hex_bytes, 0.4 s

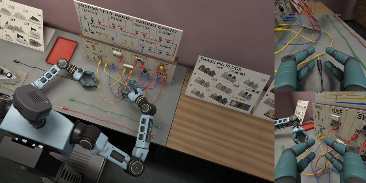R -32 1471 661, -57 29 77, 80 0 59, 22, tips 19 -19 131, 19 19 131, -19 20 131, -19 -19 131. L -244 1628 743, 81 42 -40, -44 0 -90, 22, tips 19 19 131, 19 -19 131, -19 -19 131, -19 19 131. Base. Camera 1682, 2 92 39, 100 -2 0

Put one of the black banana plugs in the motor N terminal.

800800800800800800CE180080080080080080080080080080080080070D7FB874800800800FFF8007A77EA80087B7D38008797D380078A7D3800800800
